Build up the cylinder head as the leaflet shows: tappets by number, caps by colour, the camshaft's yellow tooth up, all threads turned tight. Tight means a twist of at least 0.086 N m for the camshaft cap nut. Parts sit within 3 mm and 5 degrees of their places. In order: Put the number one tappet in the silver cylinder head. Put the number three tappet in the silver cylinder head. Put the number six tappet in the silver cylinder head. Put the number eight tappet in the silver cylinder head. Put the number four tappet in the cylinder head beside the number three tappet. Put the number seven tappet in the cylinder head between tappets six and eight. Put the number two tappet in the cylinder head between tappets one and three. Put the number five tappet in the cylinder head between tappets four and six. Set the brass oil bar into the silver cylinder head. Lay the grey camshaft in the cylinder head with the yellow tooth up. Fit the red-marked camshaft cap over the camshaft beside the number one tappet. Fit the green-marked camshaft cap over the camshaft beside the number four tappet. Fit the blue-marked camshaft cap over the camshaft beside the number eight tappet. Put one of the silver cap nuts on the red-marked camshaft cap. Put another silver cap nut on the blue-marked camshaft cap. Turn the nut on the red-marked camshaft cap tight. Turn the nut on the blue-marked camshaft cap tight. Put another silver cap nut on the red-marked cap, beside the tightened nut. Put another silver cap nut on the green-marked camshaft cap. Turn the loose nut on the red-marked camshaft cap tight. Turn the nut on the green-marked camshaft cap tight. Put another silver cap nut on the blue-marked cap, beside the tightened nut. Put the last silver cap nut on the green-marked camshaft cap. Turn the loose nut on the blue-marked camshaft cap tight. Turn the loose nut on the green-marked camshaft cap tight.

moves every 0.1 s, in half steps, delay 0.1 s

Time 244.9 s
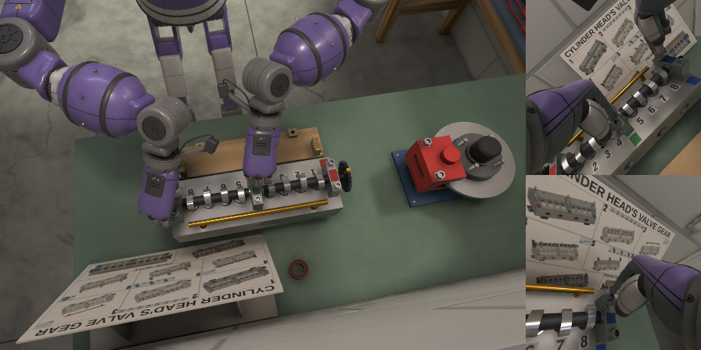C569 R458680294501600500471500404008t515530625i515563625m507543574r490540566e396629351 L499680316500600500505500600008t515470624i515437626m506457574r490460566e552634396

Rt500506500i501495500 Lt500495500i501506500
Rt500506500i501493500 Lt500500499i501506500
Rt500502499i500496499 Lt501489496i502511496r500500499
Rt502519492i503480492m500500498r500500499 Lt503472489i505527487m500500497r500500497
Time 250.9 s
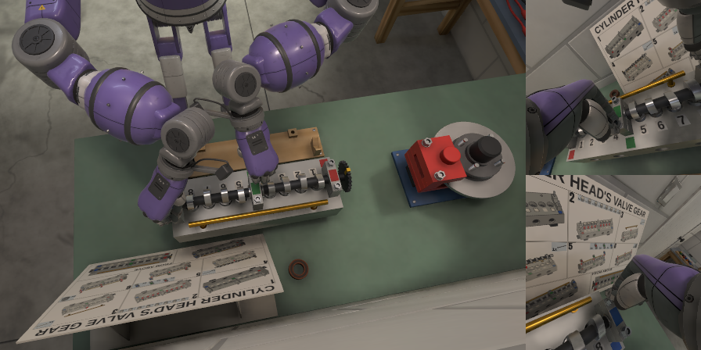C569 R458679293500600500433500426000t524550620i516557625m507544571r490540562e409629352 L499680316500600500457500590000t511464623i517444626m506456570r490460561e545636390

R499504506502512500500t494510495i504478490m500500499r500501500
Rt497524484i508463479m500500497r500500497 Lt511459476m500500497r500499497
Rt498528480i509461474m500500497r500500497
Ri508462475m500500497r500500497 Lm500500497r500499498
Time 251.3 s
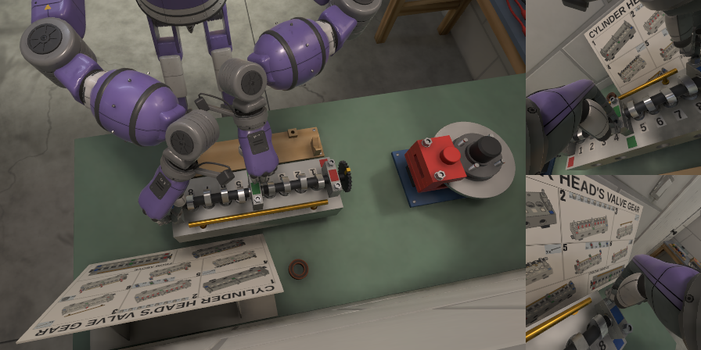C569 R458679293500600500427500431000t524553619i517555624m507544571r490541563e412630352 L499680316500600499465501593000t512464624i516444626m506456566r490459557e547636391

Rt490490506i499505502m500500504r500500503
R500498502500500500500t492499501i502490497m500499503r500500503 Lt511459476m500499498r500498499
Rt494515491i505474487m500500499r500501500
Rt498528479i509461474m500500497r500500497
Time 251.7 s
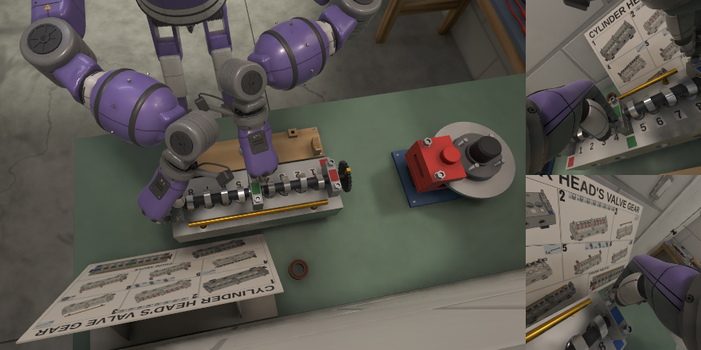C569 R458679293501600500427500431000t524552621i516556625m507543573r490540565e412630352 L499680316500600499465501594000t513464623i516444626m506455564r490457556e547636391

Rt498528480m500500497r500500497
Rt497527481m500500497r500500497
R504498507t494518488i507471482m500500497r500500497 Lt509468484i507534481
R506488509t488481509i497512504m500500505r500499505 L500498502500498500500t503488496i502512495
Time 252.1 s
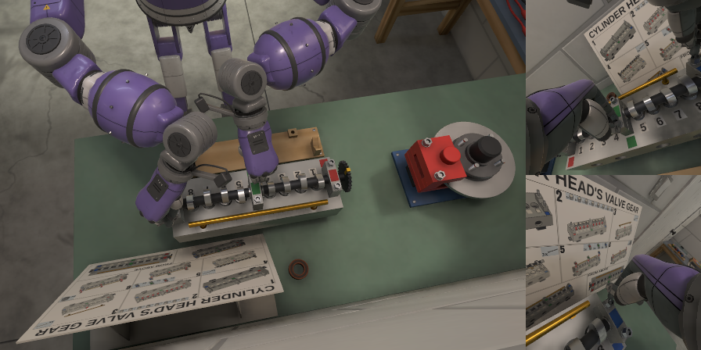C569 R457679292500600499427500432000t528561615i518548621m507544569r490541560e412629352 L499680316500600499465501593000t513464623i516444626m506455563r490456556e547636391

R508478509t490479509i497511503m500500503 L500498502500496500500t500501500i500499500
R505480505t490478507i497512503r500500505 L500498502500496500500t500501500i500499500
R500490500t490474506i497513503m499500502 L500500502500496500500t500502500i500499500
Rt492476503i497512501 L500498500500496500500t500502500i500499500
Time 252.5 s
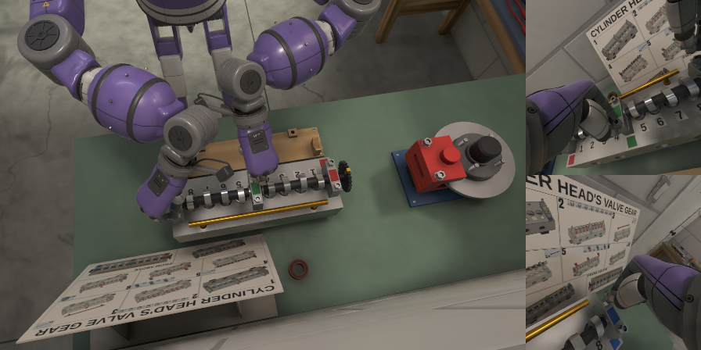C569 R458676294500600500427500431000t521543623i516559625m507544571r490540566e412628352 L499680317500600499462501593004t513466624i516441626m506455563r490456556e546636391

L500496500500496500500t500505500i499495499m500500502r500501502
Rt498493500m500500501 L500492500t502504501i499494499m500499504r500501505
Ri499502500 L500492500500498500500t502502500i499496499m500501506r500501505
Li499499500m500501504r500501505
